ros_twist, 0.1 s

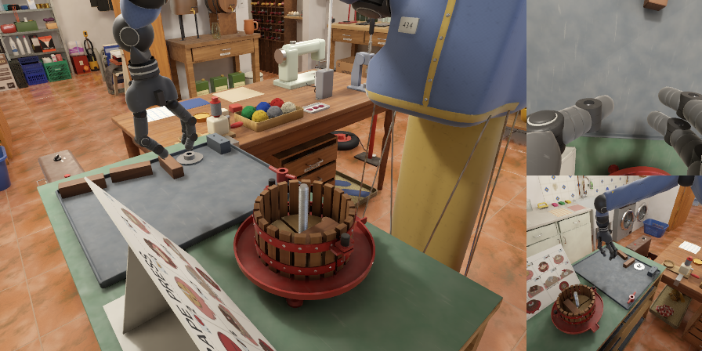R 863 -191 179, -9 -4 -100, -99 -9 9, 43, tips 0 -12 177, 15 58 178, -15 50 179. Base. Camera 1109 562 520, -50 -72 -49, -81 59 -4

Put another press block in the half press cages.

twist: {linear: {x: 0.077, y: -0.262, z: -0.038}, angular: {x: -0.04, y: -0.05, z: 1.08}}
gripper: {position: 0.043}
thumb: {thumb_x: 0.000, thumb_y: 0.000, thumb_z: 0.000}
index: {index_x: 0.000, index_y: 0.000, index_z: 0.000}
middle: {middle_x: 0.000, middle_y: 0.000, middle_z: 0.000}
cmd_vel: {linear: {x: 0.000, y: 0.000}, angular: {z: 0.00}}
